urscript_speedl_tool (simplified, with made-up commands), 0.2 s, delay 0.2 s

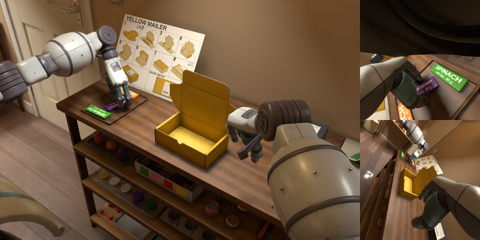R 182 592 690, 21 94 27, -46 -15 88, 62, tips 21 17 154, 30 99 155, 6 99 155. L -245 753 1156, 0 100 0, -60 0 80, 50, tips 21 -23 153, 30 -93 155, 6 -93 154. Base. Camera 1624, 0 59 81, 100 -1 0

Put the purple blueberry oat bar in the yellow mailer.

right: speedl(in_tool([0.000, 0.000, 0.000, 0.00, 0.00, 0.00]), a=5)
right: rq_move(122)
right: set_thumb([0.000, 0.000, 0.000])
right: set_index([0.000, 0.000, 0.000])
right: set_middle([0.000, 0.000, 0.000])
left: speedl(in_tool([0.000, 0.001, -0.006, 0.00, 0.00, 0.00]), a=5)
left: rq_move(148)
left: set_thumb([0.000, 0.000, 0.000])
left: set_index([0.000, 0.000, 0.000])
left: set_middle([0.000, 0.000, 0.000])
set_base([0.000, 0.000, 0.00])
